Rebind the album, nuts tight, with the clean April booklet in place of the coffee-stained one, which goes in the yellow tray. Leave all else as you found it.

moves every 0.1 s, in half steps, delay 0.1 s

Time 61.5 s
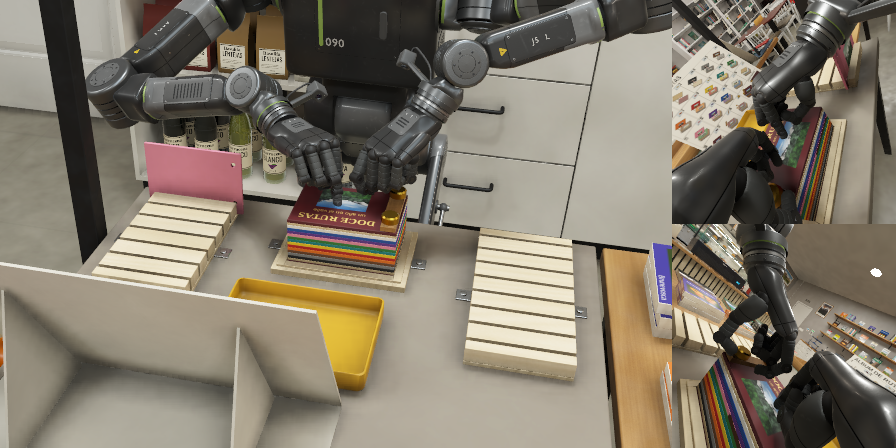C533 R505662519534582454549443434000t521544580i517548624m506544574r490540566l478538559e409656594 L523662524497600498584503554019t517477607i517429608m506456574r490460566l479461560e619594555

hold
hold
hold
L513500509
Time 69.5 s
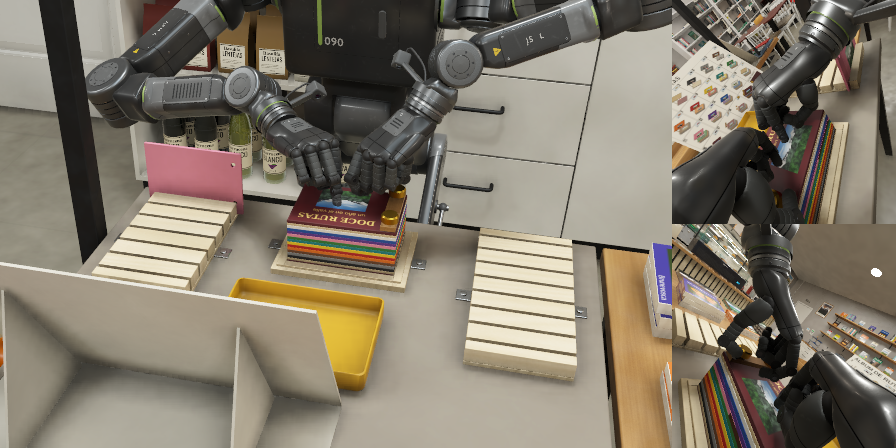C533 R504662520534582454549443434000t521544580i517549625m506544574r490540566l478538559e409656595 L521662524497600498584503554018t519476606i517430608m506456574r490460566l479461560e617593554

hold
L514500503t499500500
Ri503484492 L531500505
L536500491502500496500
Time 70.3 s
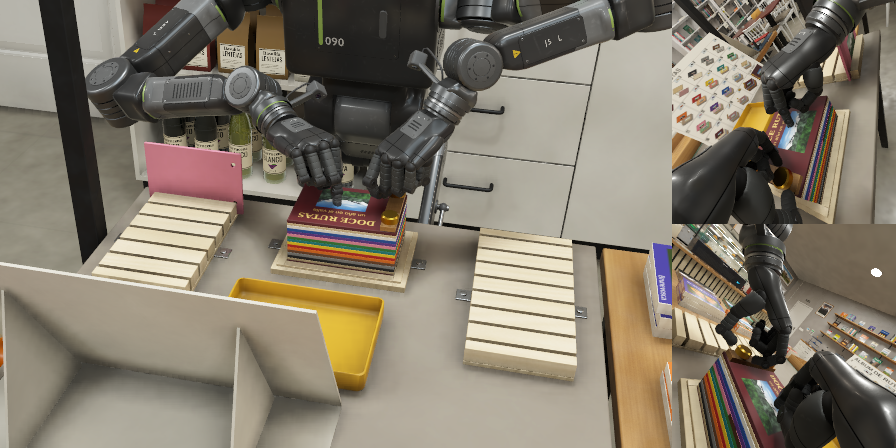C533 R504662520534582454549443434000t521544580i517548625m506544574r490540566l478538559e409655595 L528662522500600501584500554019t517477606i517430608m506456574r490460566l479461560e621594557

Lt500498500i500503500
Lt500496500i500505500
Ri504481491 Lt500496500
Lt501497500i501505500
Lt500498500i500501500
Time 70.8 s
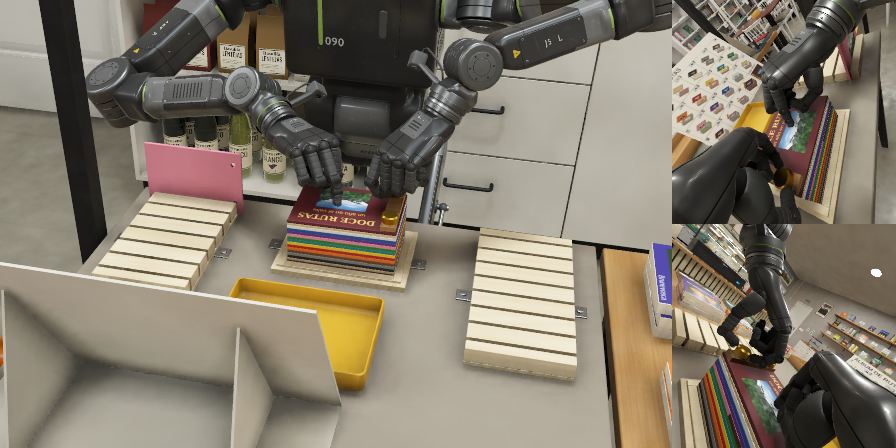C533 R504662520534582454549443434000t521544580i517548625m506544574r490540566l478538559e409656595 L528662522500600500584500554013t517473606i517434608m506456574r490460566l479461560e621594557

Lt500501500i500502499
Ri504482492 Lt500496498i501506497m500500498r500500498l500500498
Lt501492496i502510495m500500497r500500497
Lt501490496i502510495m500500497r500500497l501500497
Ri503484493 Lt501489496i502512495m500500497r500500497
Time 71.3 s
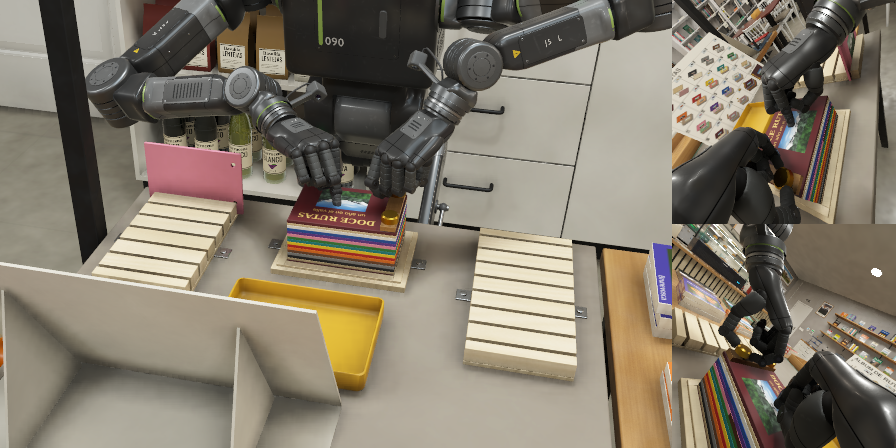C533 R504662520534582454549443434000t521544580i517548624m506544574r490540566l478538559e409656595 L528662522500600500584500554011t517472606i518436607m506456572r490460564l478461558e621594557

Ri503484493 L499502497500496500500m500500497r500500497l501499498
L499502497501472498500m500500497r500500497l501500498e498508495
L501504498501444498500m500500497r500500497l500500498
L501502498500428500500
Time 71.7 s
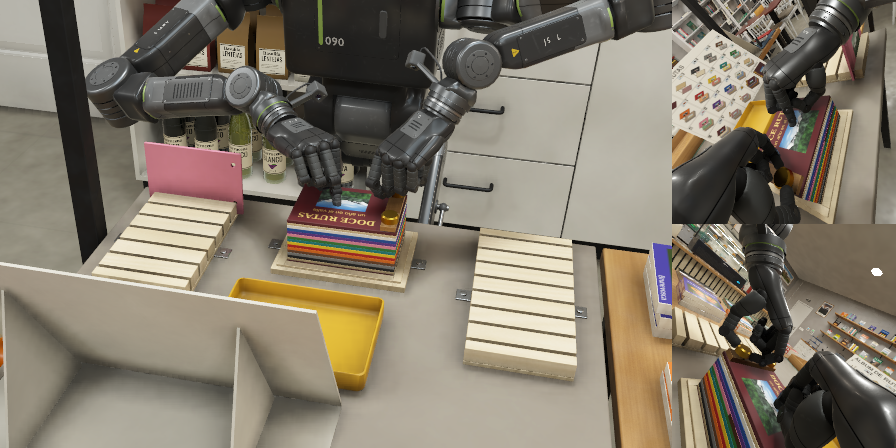C533 R504662519533583454549444434000t521544580i517547624m506544574r490540566l478538559e409655595 L528662522500600500583500556011t517471606i518435608m506456569r490460561l479460556e621594556

L499502497500422500500m500500497r500499497l500500498
Ri503485493 L499502497500420500500e449480472
L499502497500422500500m500500497l500499498
L499502497500448500500
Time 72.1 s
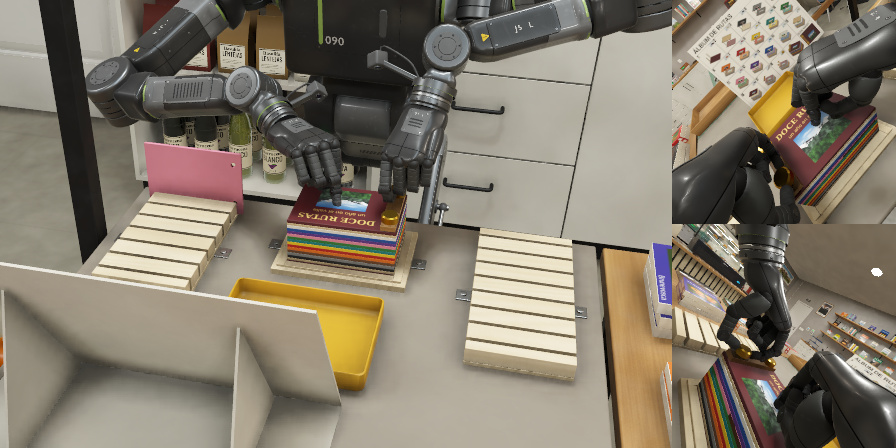C533 R504662519533583454549444434000t521544580i517547624m506544574r490540566l478538559e409655595 L528662522500600501541499591011t517471606i518435608m506456565r490459557l479460553e615593552

Ri503483492 L499502497500476500500m500499498r499499499l500499499
hold
Ri504482492
Lr500498499l500499499
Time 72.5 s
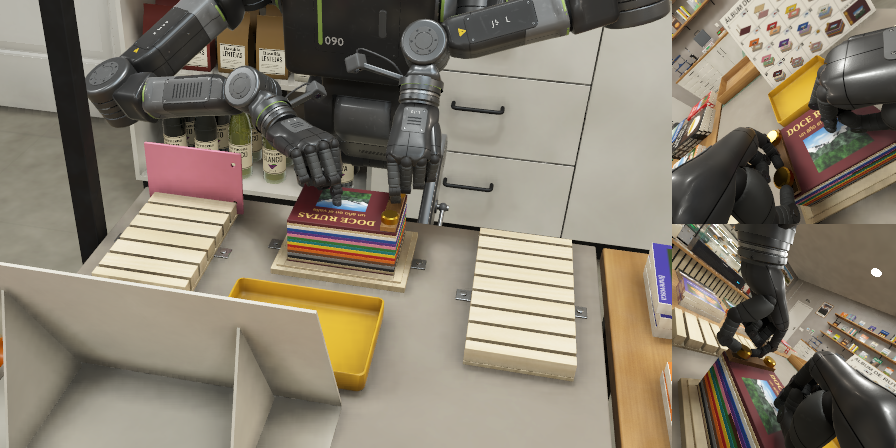C533 R504662520534582454549443434000t521544580i517549625m506544574r490540566l478538559e409655595 L528662522500600500518500598011t517471606i518435608m506455562r490458556l478459552e609591550

L499500497
L499496497
L499492497
L499490497
L499492497
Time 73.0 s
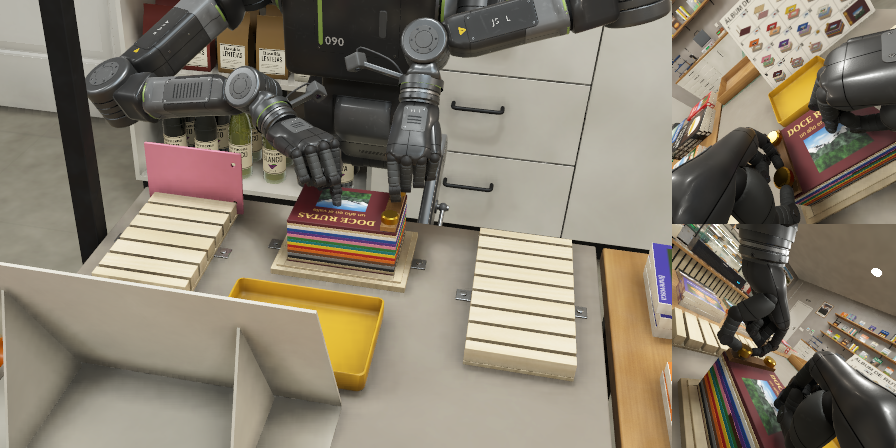C533 R504662520533582454549443434000t521544580i517548625m506544574r490540566l478538559e409655595 L528661522500600500518500598011t517471606i518435608m506455562r490457556l478458551e609591550

hold
hold
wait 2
Ri503484492 L501488494
L505478487
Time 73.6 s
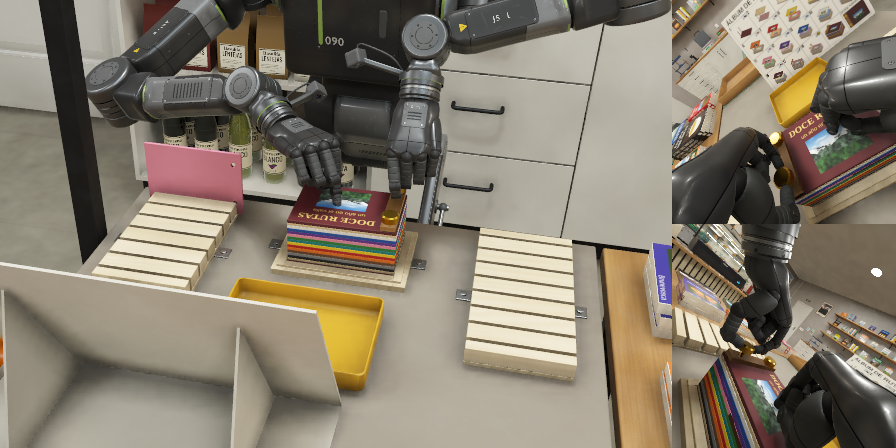C533 R504662520533582454549443434000t521544580i517548625m506544574r490540566l478538559e409655595 L528660522500600500518500598011t517471606i518435608m506455562r490457556l478458551e609590550

L519478458500506500500
Ri504482491 L537490429500510500500e537512519
Ri503483492 L551500405500512500500e539516520
L556504396500514500500
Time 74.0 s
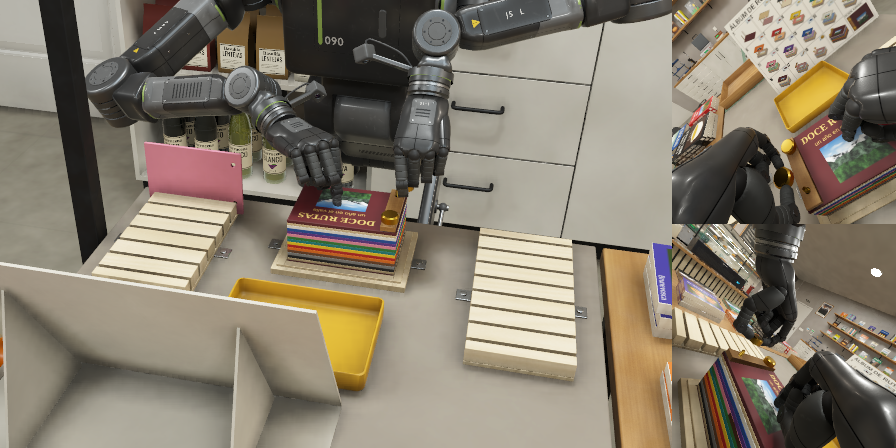C533 R504662520534582454549443434000t521544580i517549625m506544574r490540566l478538559e409655595 L532657515500600500521500598011t517471606i518435608m506455562r490457556l478458551e614591553

L555506393500514500500
L556506391500514500500
L556506391500514500500
L557506394500514500500
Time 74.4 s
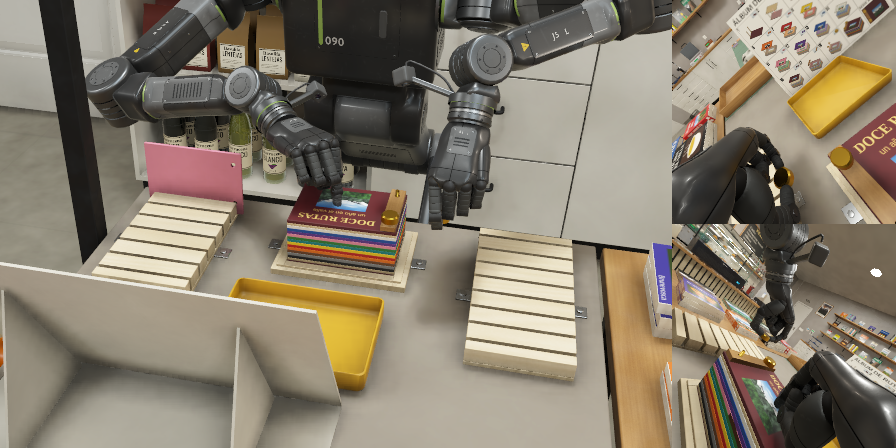C533 R504662520534582454549443434000t521544580i517549625m506544574r490540566l478538559e409655595 L543657495500600501531499595011t517471606i518435608m506455562r490457556l478458551e619595554

Ri503483493 L556516396500514500500e489520486
L552530399498512499500e480524478
Ri504482492 L545556413498508499500e475532474
L535578428
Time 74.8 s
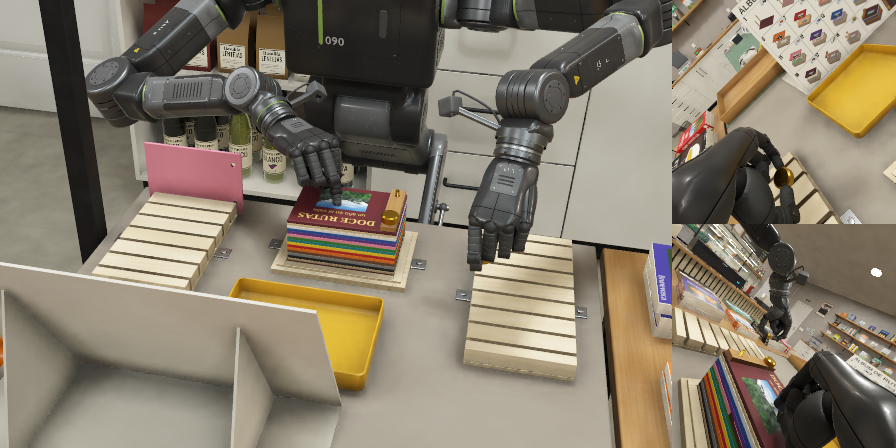C533 R504662520533582454549443434000t521544580i517548625m506544574r490540566l478538559e409655595 L554660474500600501539499592011t517471606i518435608m506455562r490457556l478458551e617600552

L525582447
Ri503484493 L516572465
L507552481
Ri503485493 L501534494t501492497i502509496
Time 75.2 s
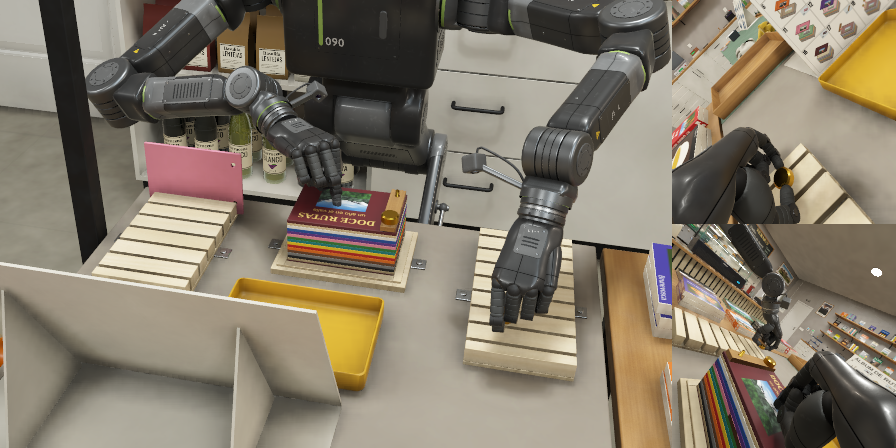C533 R504662519533582454549443434000t521544580i517547624m506544574r490540566l478538559e409655594 L560673463500600501541499591011t517471606i518435608m506455562r490457556l478458551e612608547

Ri503484492 L496516498t500497499i500503499
Ri503485493 L498508499t500501500i500499500
Ri503484492 Lt500502500
Ri504483492 Lt500503500i500498500
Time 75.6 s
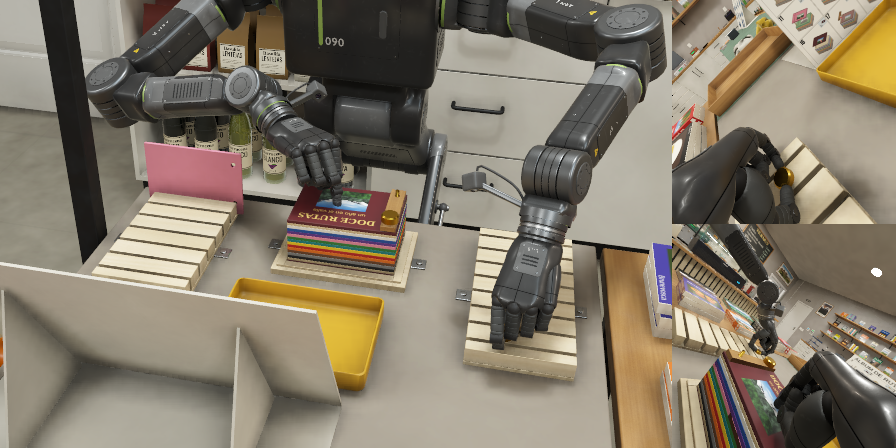C533 R504662520533582454549443434000t521544580i517548625m506544574r490540566l478538559e409655595 L560679462500600501541499591012t517472606i517434608m506455562r490457556l478458551e612610546

Lt500503500i500498500
Lt499505500i499494500m500501502r500501501l500501501
Ri504482491 Lm500501506r500501502
Ri504481491 Lm500502507r500502506l501502505
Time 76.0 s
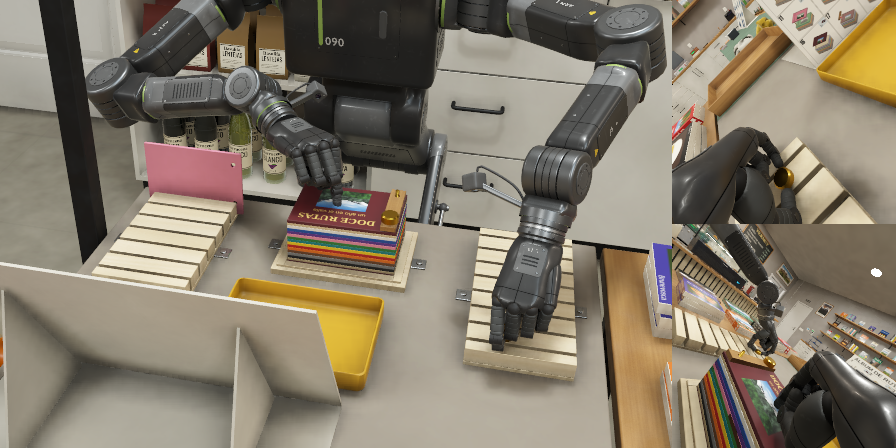C533 R504662520534582454549443434000t521544580i517548625m506544574r490540566l478538559e409656595 L560679462500600501541499591017t517476606i517431608m506455563r490457556l478458551e612610546

Lt500501500m500501507r500501504l501501503
Lm500500506r500503504l501501506
Lr500501505
Ll501501504
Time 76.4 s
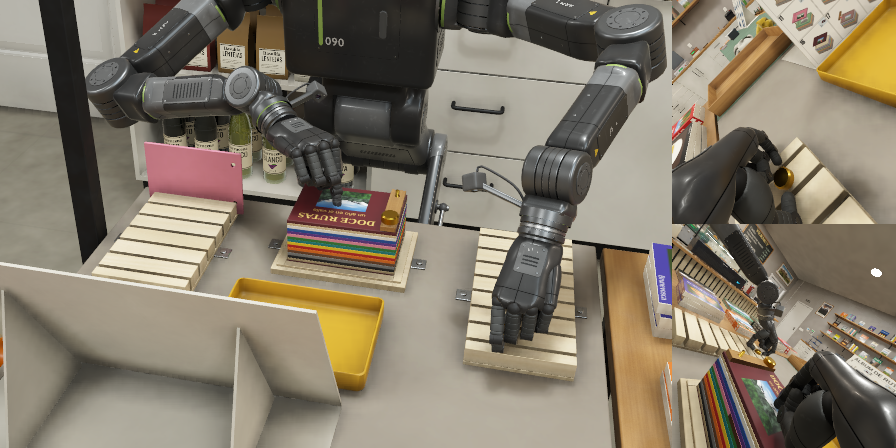C533 R504662519534582454549443434000t521544580i517548625m506544574r490540566l478538559e409656595 L560679462500600501541499591021t516478606i517428608m506457572r490459561l478460556e612610546

Lr500499503l500500502
Lm500500501l500500501
hold
L498494499t500499500i500501500
L498484499
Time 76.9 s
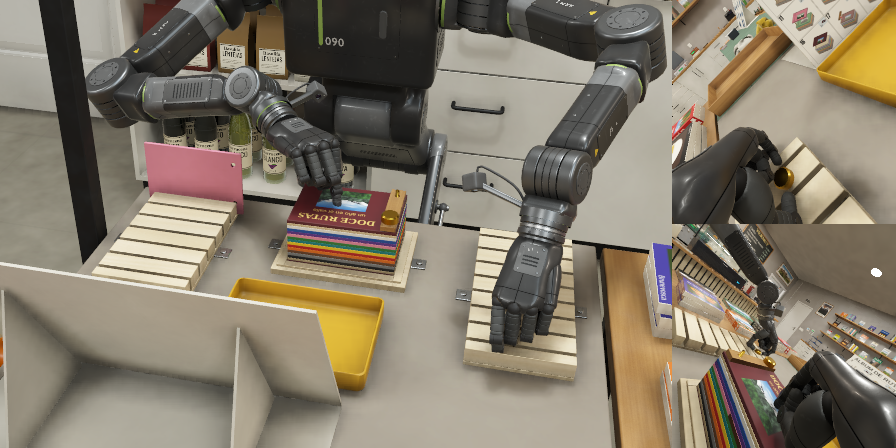C533 R504662519534582454549443434000t521544580i517548625m506544574r490540566l478538559e409655595 L560679462500600501541499591021t517479606i517428608m506457574r490460566l478461560e612610546

L493464505t500498500i500502499
L482446518t501496499i501505498m500500498r500500499l500500499e507468508
L466434536t500499500i500502500m500499500r500500501l501500500e512456515
L452436554t500497499i500503499m500500499r500500499l501500499e513454518
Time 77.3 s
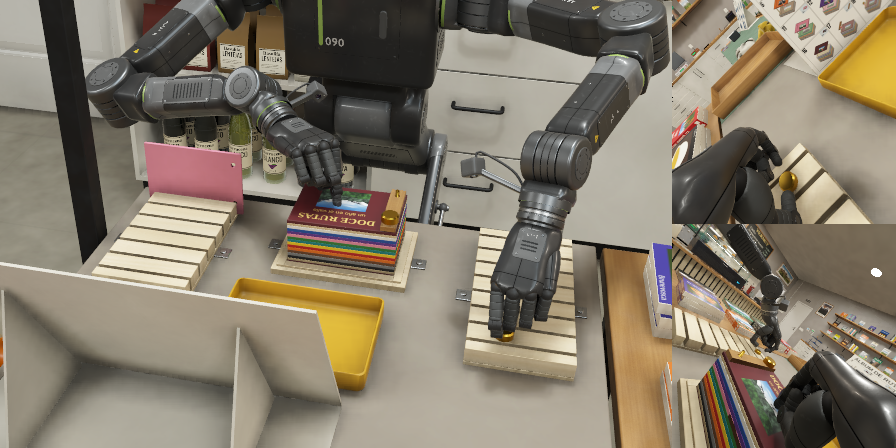C533 R504662519534582454549443434000t521544580i517548625m506544574r490540566l478538559e409655595 L559673464500600500541500591018t517476606i517430607m506457574r490460565l478461560e613607547

L441440566t500501501i500498501m500500501r500500501l501500500e511458517
L437442571500502500500e507462513
L433450574502508501500l500500501e503466513
L432460575502520501500t500501500
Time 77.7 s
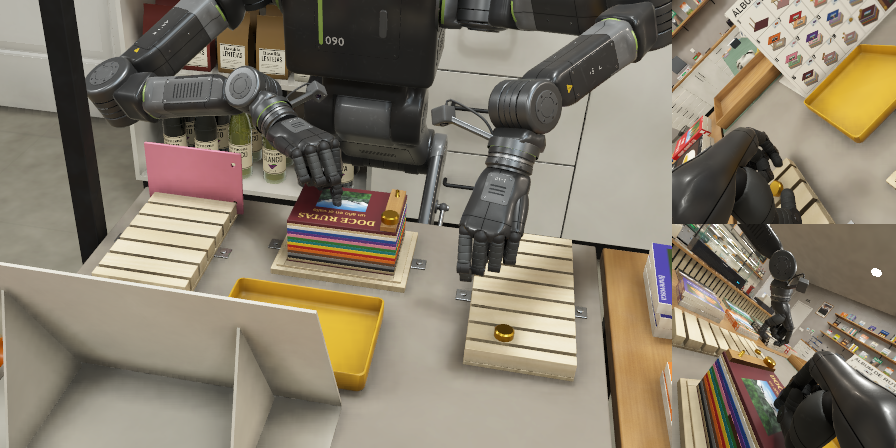C533 R504662519534582454549443434000t521544580i517548625m506544574r490540566l478538559e409655595 L548660476500600500541500591017t517476607i517430608m506457574r490460566l479461559e615599551

L428478578503538499500
Ri504481491 L428492580501554498500
L432506575500562500500
L442512565502560501500e496514494
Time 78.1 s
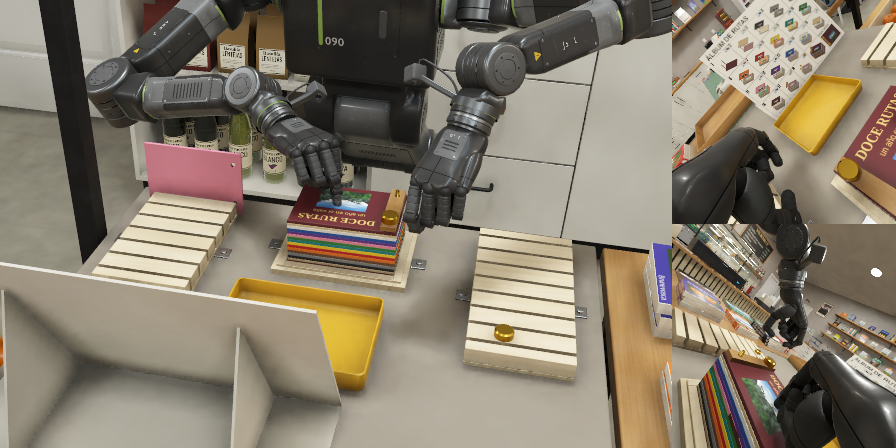C533 R504662519534582454549443434000t521544580i517548625m506544574r490540566l478538559e409655595 L535655492501600500561500580018t517476607i517430608m506457574r490460566l479461560e616596552

L455512549502550501500e493510492
L468510531502534501500e492506494
L482506518502520501500
hold
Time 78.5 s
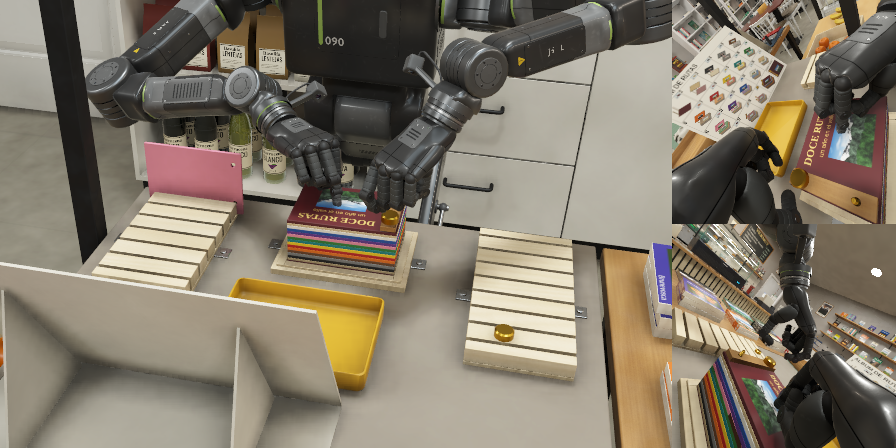C533 R504662519533582454549443434000t521544580i517548625m506544574r490540566l478538559e409655595 L525656503501600500584500555018t517476607i517430608m506457574r490460566l479461560e614597551

hold
L499502497
Ri504480491
L499504497
Ri504481491 L499512497
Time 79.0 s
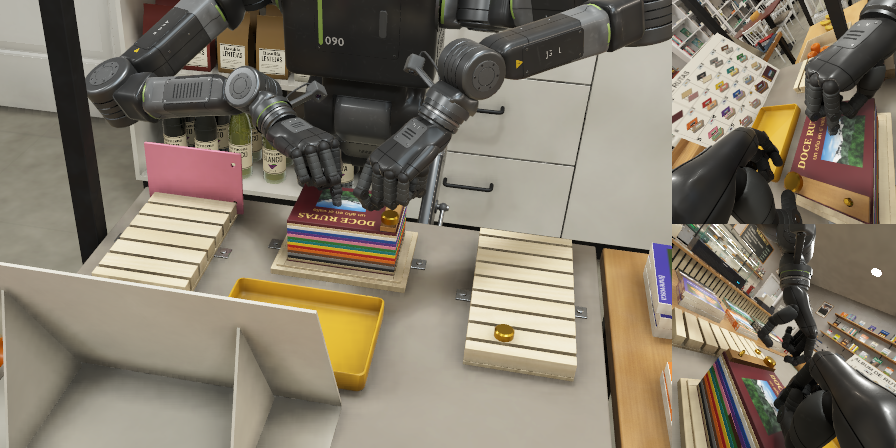C533 R504662519533582454549443434000t521544580i517548625m506544574r490540566l478538559e409655595 L524657505500600500586500552018t517476607i517430608m506457574r490460566l479461560e614598550

Ri504481491 L498522499
L498528499
Ri504483492 L498528499
L498518499
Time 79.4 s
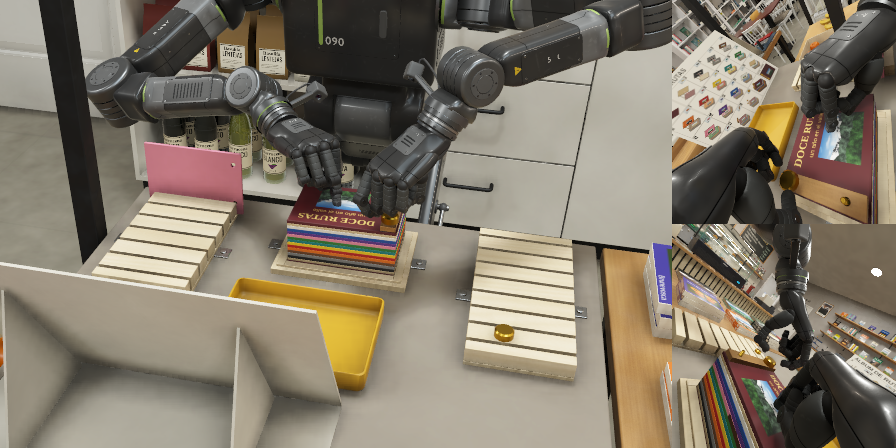C533 R504662519533582454549443434000t521544580i517547624m506544574r490540566l478538559e409655595 L524659505500600500586500552018t517476607i517430608m506457574r490460566l479461560e614599550

L498508499
L499502497
hold
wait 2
Ri504483492
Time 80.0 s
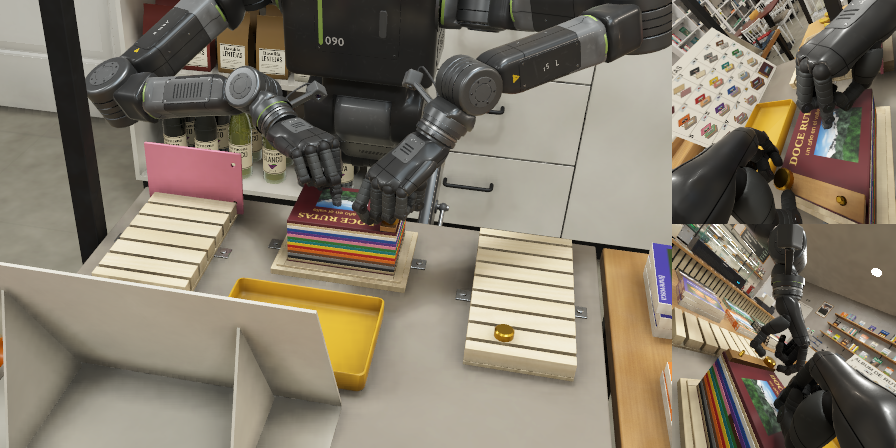C533 R504662519533582454549443434000t521544580i517548624m506544574r490540566l478538559e409655595 L524663505500600500586500552018t517476607i517430608m506457574r490460566l479461560e614600550

L498500495
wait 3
Ri504482491 L501502498
L500504500t500497500i500503500
Lt500495500i500505500
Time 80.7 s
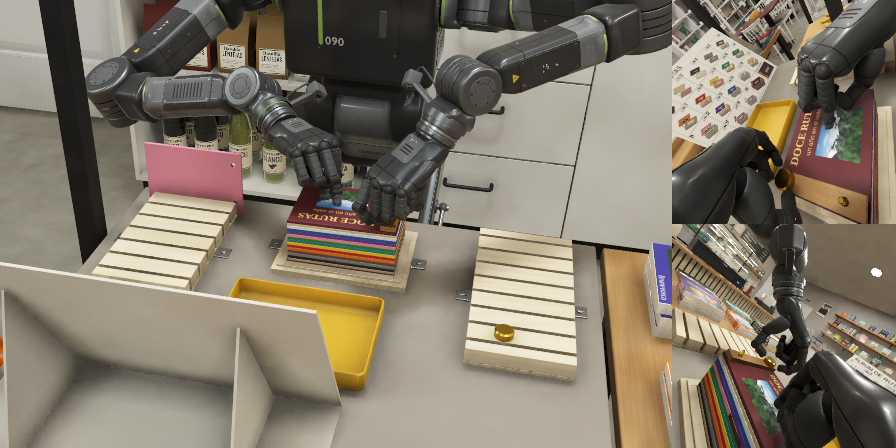C533 R504662519533582454549443434000t521544580i517548625m506544574r490540566l478538559e409655595 L524662504500600500586500552018t517476607i517430608m506457574r490460566l479461560e614600549

L499504497i500505500
Li501505500
Ri504481490 Lt500503500i500503500
Lt501493497i502509496m500500499r500500498l500500498
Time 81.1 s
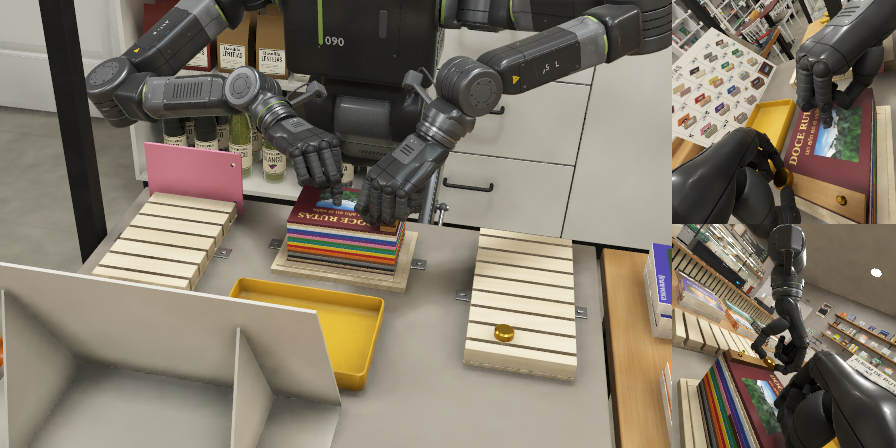C533 R504662519534582454549443434000t521544580i517548625m506544574r490540566l478538559e409655595 L524663505500600500586500552012t517473607i517435608m506457574r490460566l479461560e614601549

Lt502482492i504517490m500500497r500500497
Lt503475487i505522485r500500497l501500497
Ri504481491 Lm500500497r500500497
Lt504474486i500524484m500500497r500500497l501500497
Lm500500497r500500497
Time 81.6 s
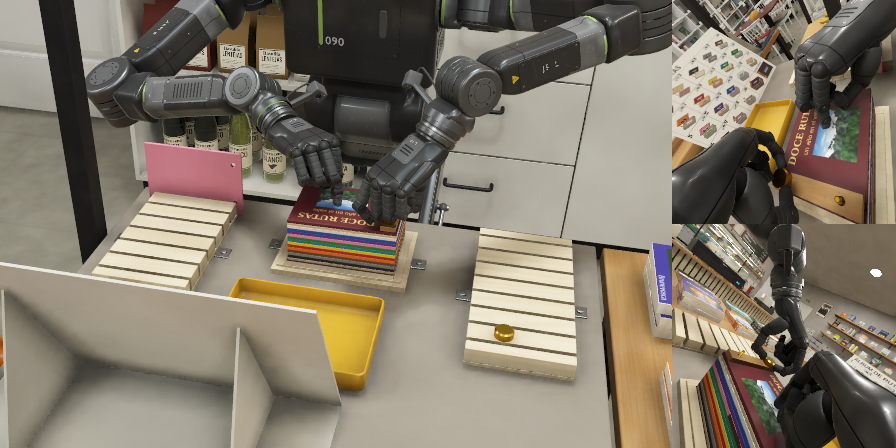C533 R504662520534582454549443434000t521544580i517549625m506544574r490540566l478538559e409655595 L524663505500600501586499551010t515471606i520436608m506457571r490460563l479461557e614601549

Lm500500497r500500497l500500498
Li505525483m500500497r500500497l500500498
Ri504479490
Li505525482m500500497r500499498l500499498
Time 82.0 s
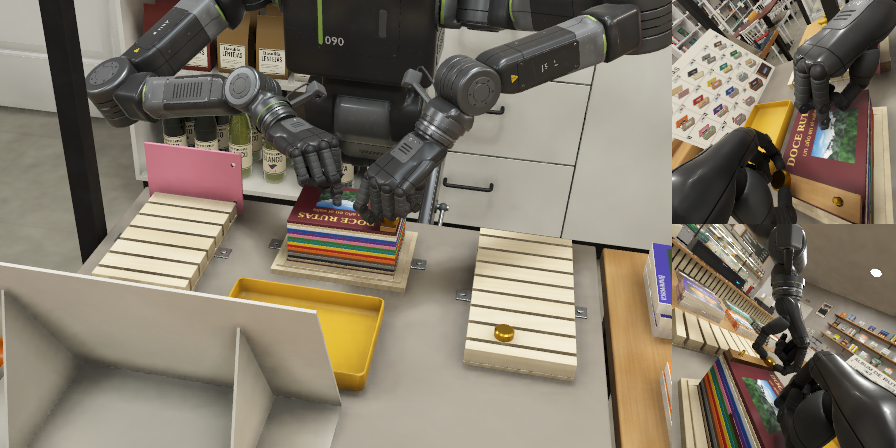C533 R504662520534582454549443434000t521544580i517549625m506544574r490540566l478538559e409655595 L524663506500600501586499551010t514471607i519436609m506456567r490460560l479461554e614601549

hold
L503502490499484502500
Ri504479490 L502502492500462500500t508474484m500499498r499499499l500499499
L502502492500446500500e488472501
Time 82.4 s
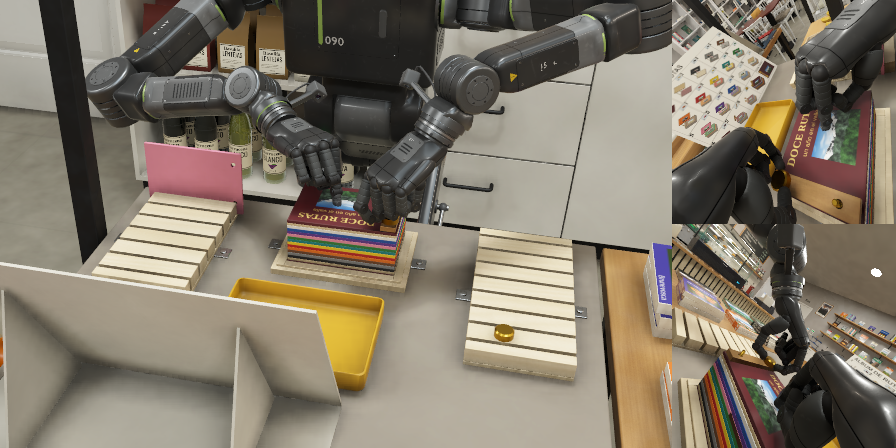C533 R504662520533582454549443434000t521544580i517549625m506544574r490540566l478538559e409655595 L524663506500600500583500556010t513471607i519436609m506456564r491459557l479460552e614600549

Ri504478490 L502502492500438500500e479472496
L505502491500436500500t506475485i505524483r500499499l500499499e480478494
Ri504479490 L505500489500436500500e471482490
Ri504479490 L508500488498436499500
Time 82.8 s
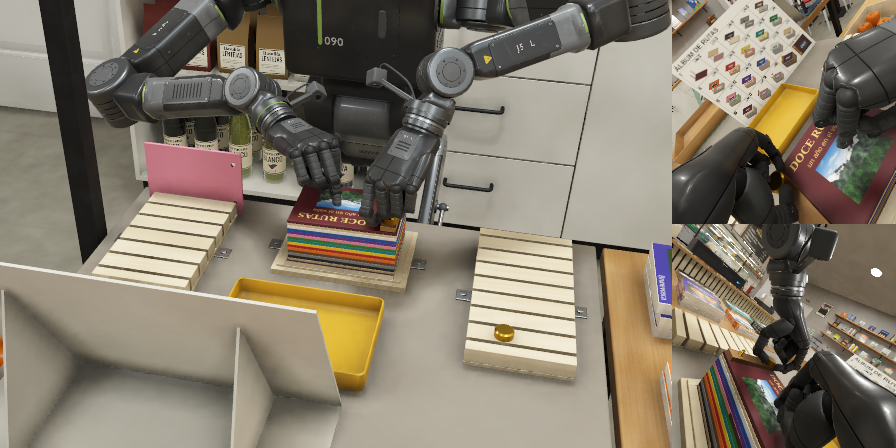C533 R504662520534582454549443434000t521544580i517548625m506544574r490540566l478538559e409656595 L523663506500600501560500580008t516470607i519438608m506455563r490458557l478458551e611595549

L504502497500506500500t500483490i504521486r500499500
L507502504502532501500t500487494i504518489
L508502502t500487493
Ri504481490 L508504497t500486490i504518488
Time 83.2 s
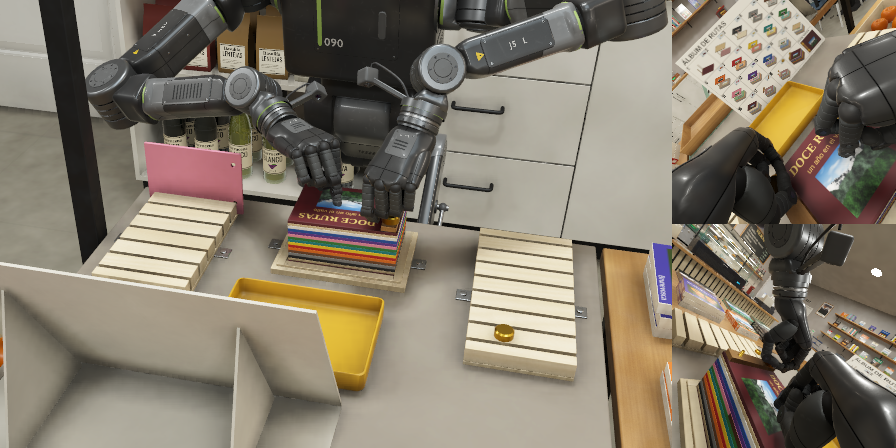C533 R505662519534582454549443434000t521544580i517548624m506544574r490540566l478538559e409656594 L522662506499600500554500584000t521456602i519447605m506455563r490457556l478458551e609595548

Lt500484489i504520487
Ri504480490 Lt501484488i505521486
Ri504479489 L501502498500500500500t501483487i505522485
Ri505478489 L501502498t501482486
Li505522484
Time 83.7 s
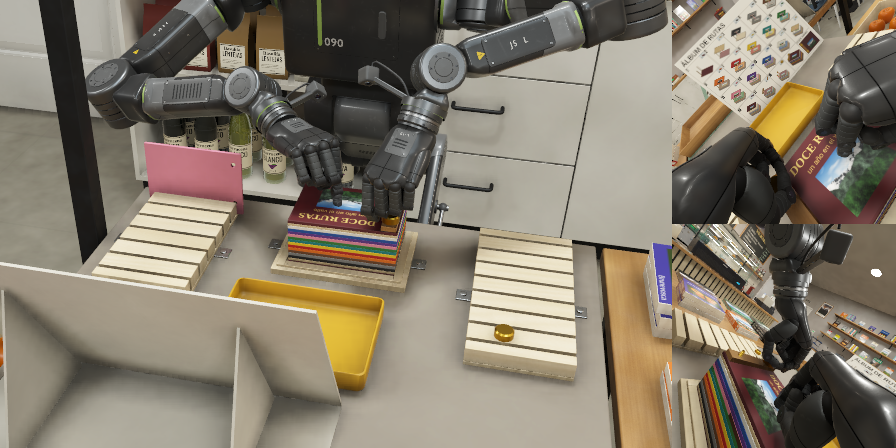C533 R504662520534582454549443434000t521544580i517549625m506544574r490540566l478538559e409656594 L521662506500600500554500584000t521456603i519448606m506455562r490457556l478458551e609595548

Ri505478489 Lt501481485i505522483
L499500497t501480485
hold
Lt501480484
Ri505478489 Lt501481484
Li505520482
Lt501485486i505516485m500500501l500501501
Lt498500496i501501495m500502503r500501502l501502502
Lt497518501i498481501m500501507r500502507l500501505
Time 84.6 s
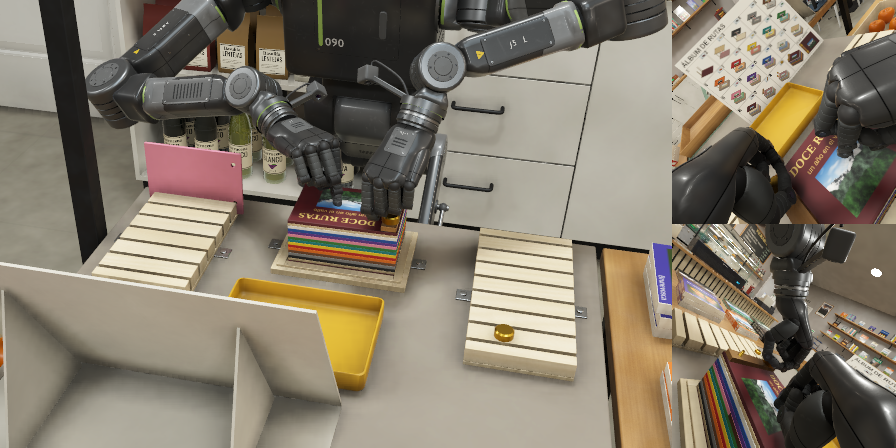C533 R505662519534582454549443434000t521544580i517548625m506544574r490540566l478538559e409656594 L521662506499600500554500584000t521457604i519449607m507455563r490457556l478458551e609595548

Lt496524502i497474503m500500510r500502505l501501505
Lt497522504i497479503m500499508l500501503
Lr500500502l500500502
Lt500503501i500499500r500500502l500500502
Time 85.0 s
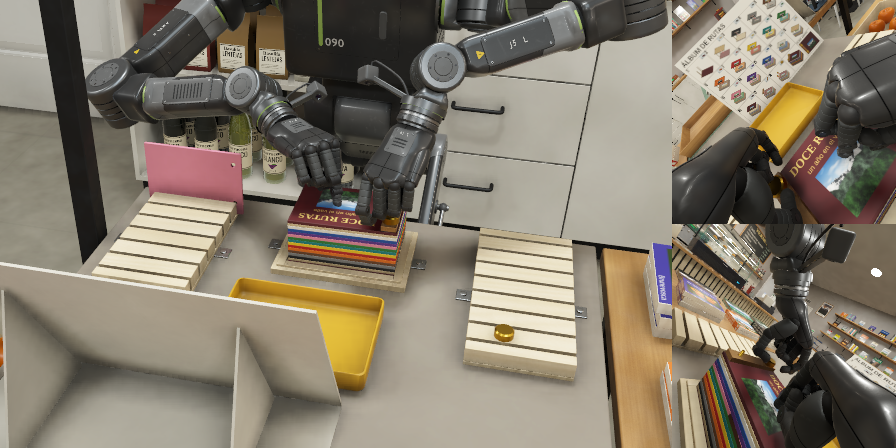C533 R505662519534582454549443434000t521544580i517548625m506544574r490540566l478538559e409656594 L521662506499600500554500584022t517479605i517426608m507456573r490459562l478460556e609595548

Li500501500r500500502
Lt500499500r500500502
Lt500499500i500501500r500500502l500500501
Lt500499500i500501500
Lt500499500
Lt500499500i500501500l501501501
Lt500499500
Lt500499500i500501500
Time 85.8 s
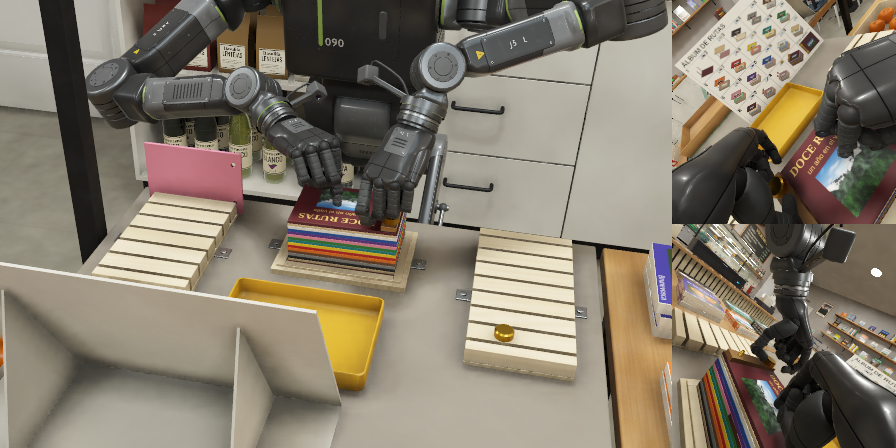C533 R505662519534582454549443434000t521544580i517548625m506544574r490540566l478538559e409656594 L521662506499600500554500584024t517480606i517426608m507456574r490460566l479461560e609595548

Lt500499500
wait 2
L504494497
L508486497502502501500
L507484495502518501500t500497500i500503499l500500499
L505490496500538500500t500498500i500502500l500499500
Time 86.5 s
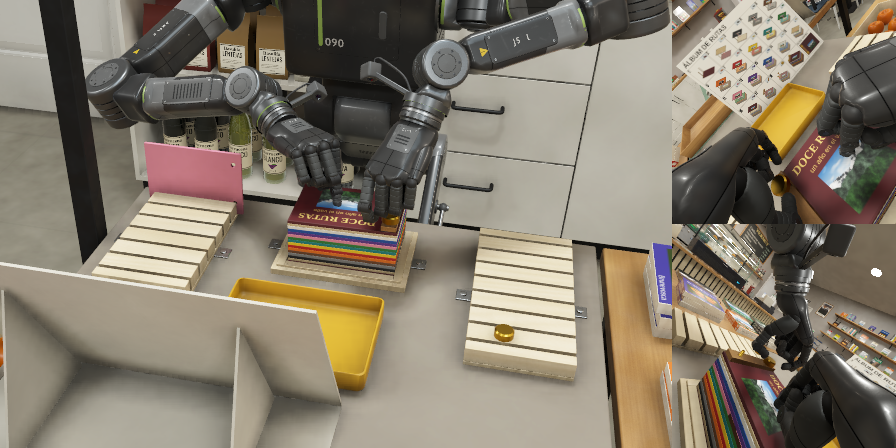C533 R504662519534582454549443434000t521544580i517548625m506544574r490540566l478538559e409656594 L522660506499600501556500583023t516479606i517427608m507456574r490460566l479461560e610594549

L501496494500550500500t500498499i500503499l500500499
Ri504479489 L500500496500554500500t501495498i501505498m500500497r500500497l500500498
L500502496500542500500t500501500i500501500m500500501r500500501l500501500
L500500496500530500500t500498500i500503500m500501500r499500500l501500500e505506498
